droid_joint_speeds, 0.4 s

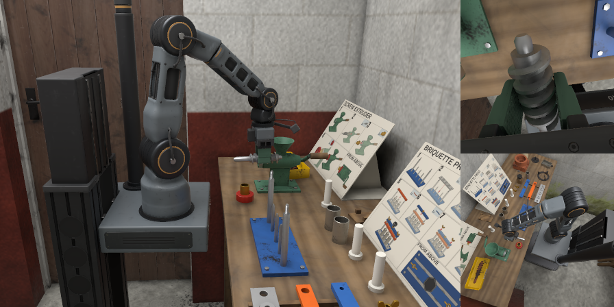R joints -28 1 129 -4 50 27, 350 147 963, 3 -4 -100, 7 -100 4, 37. Torso joints 459. Base. Camera 213 -995 1366, 3 95 -32, 100 -3 1

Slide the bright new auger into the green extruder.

[-0.36, -0.36, 0.30, 0.09, 0.07, 0.35, 1.00, 0.000, 0.000, 0.000, 0.000]
